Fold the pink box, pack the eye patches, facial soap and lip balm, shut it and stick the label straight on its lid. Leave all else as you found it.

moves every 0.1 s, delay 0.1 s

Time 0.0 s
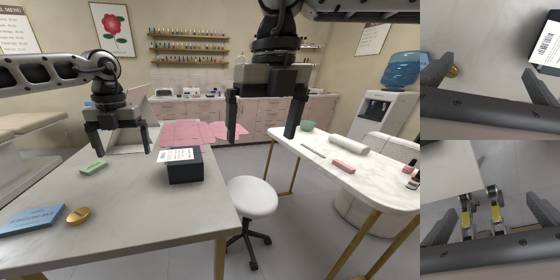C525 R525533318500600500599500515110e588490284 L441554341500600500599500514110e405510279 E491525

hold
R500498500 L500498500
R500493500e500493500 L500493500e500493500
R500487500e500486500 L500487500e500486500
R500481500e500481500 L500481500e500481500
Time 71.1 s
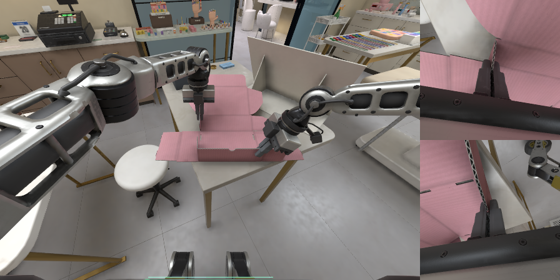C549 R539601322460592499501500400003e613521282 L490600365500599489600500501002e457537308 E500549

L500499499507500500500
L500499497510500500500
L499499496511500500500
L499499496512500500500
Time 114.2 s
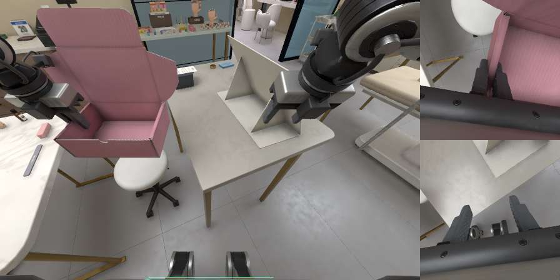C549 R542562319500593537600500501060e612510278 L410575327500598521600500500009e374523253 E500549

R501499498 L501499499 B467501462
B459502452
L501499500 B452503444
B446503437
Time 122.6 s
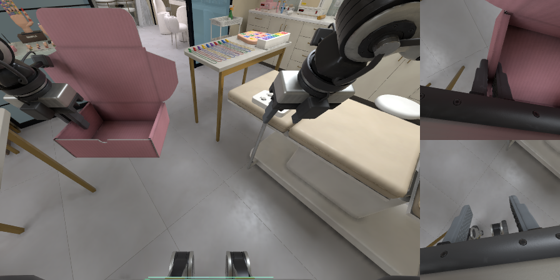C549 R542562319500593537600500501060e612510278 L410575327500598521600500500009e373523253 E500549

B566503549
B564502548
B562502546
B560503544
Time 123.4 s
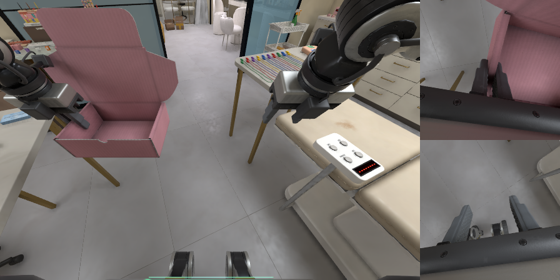C549 R542562319500593537600500501060e612510278 L410575327500598521600500500009e373523253 E500549

B548501536
B545501534
B543501531
B540501529
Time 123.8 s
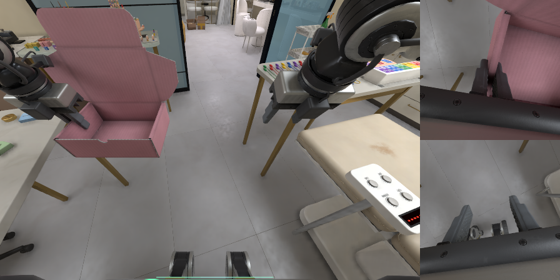C549 R542562319500593537600500501060e612510278 L410575327500598521600500500009e373523253 E500549

B537501527
B534501525
B530501523
B527500521
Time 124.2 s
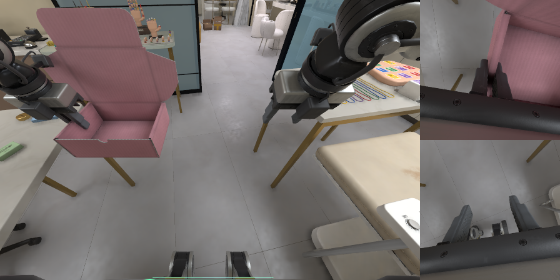C549 R542562319500593537600500501060e612510278 L410575327500598521600500500009e373523253 E500549

L501499500 B524500518
R501500499 B521500515
B517501513
B514500510
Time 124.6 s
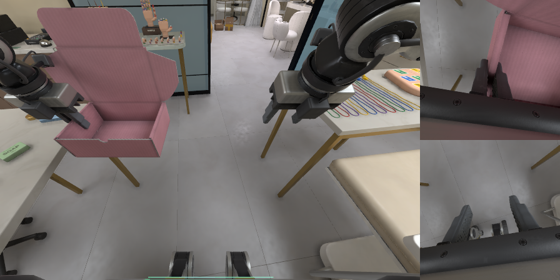C549 R542562319500593537600500501060e612510278 L410575327500598521600500500009e373523253 E500549

B510500507
B507500505
hold
L500500500 B503500501
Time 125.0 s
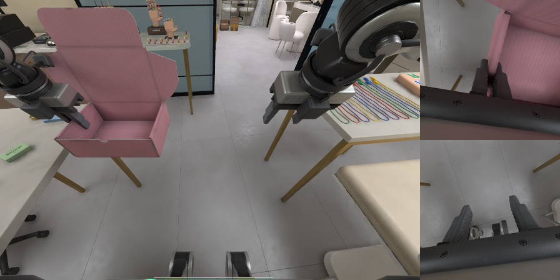C549 R542562319500593537600500501060e612510278 L410575327500598521600500500009e373523253 E500549

B506500501
B513500502
B520500503
B526500503
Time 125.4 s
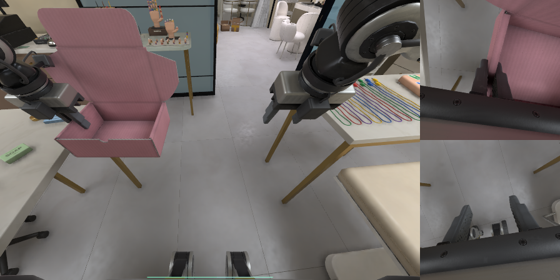C549 R542562319500593538600500501060e612510278 L410575327500598521600500500009e373523254 E500549

B532500504
B538500505
B544500506
B548500506
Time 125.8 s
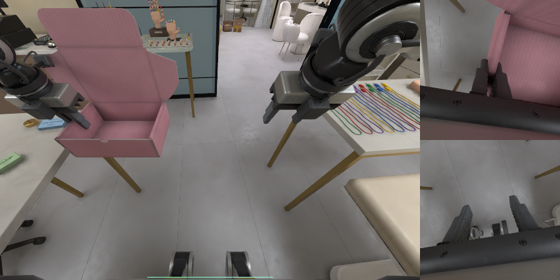C549 R542562319500593538600500501060e612510278 L410575327500598521600500500009e373523254 E500549

B552501506
B557501507
B561500508
B564500509
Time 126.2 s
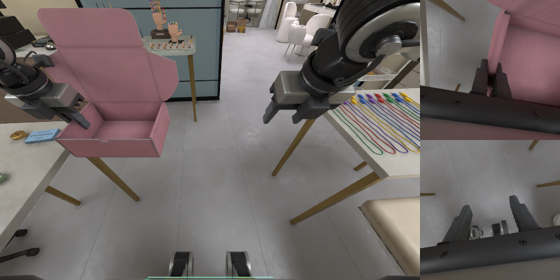C549 R542562319500593537600500501060e612510278 L410575327500598521600500500009e373523254 E500549

B566501509
B568501509
B570500509
B571500509
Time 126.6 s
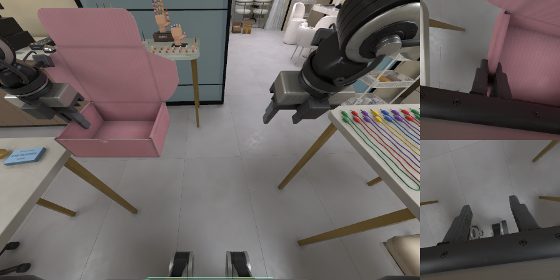C549 R542562319500593537600500501060e612510278 L410575327500598521600500500009e374523253 E500549

B572501509
B571501509
B570501509
B569500509
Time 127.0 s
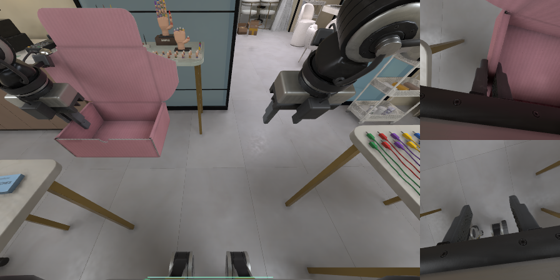C549 R542562319500593537600500501060e612510278 L410575327500598521600500500009e374523253 E500549

B568500509
B565500508
B561501508
B558501508
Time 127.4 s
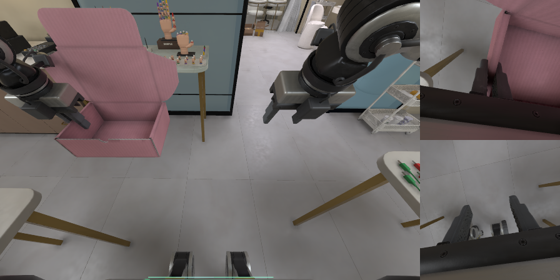C549 R542562319500593537600500501060e612510278 L410575327500598521600500500009e373523253 E500549

B554500507
B549500506
B544500506
B539500505
